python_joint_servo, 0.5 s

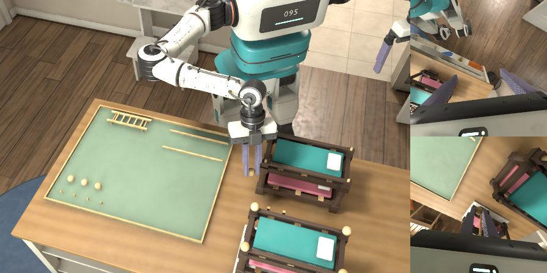R joints 98 53 -94 104 78 -82 60, 541 -273 208, 33 -6 -94, 15 99 -1, 22. L joints -22 131 38 111 129 -84 41, 380 280 333, 0 0 -100, 0 100 0, 128. Torso joints 371. Base. Camera 1118 -606 1235, -57 19 -80, 31 95 0
right.servo_j([1.713, 0.927, -1.641, 1.810, 1.366, -1.425, 1.053])
right.gripper.move(0.022)
left.servo_j([-0.381, 2.294, 0.667, 1.946, 2.245, -1.475, 0.720])
left.gripper.move(0.128)
torso.move(0.371)
base.move(0.000, 0.000, 0.000)

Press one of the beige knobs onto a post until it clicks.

right.servo_j([1.738, 0.586, -1.615, 1.549, 1.433, -1.400, 0.896])
right.gripper.move(0.010)
left.servo_j([-0.380, 2.294, 0.667, 1.944, 2.247, -1.477, 0.719])
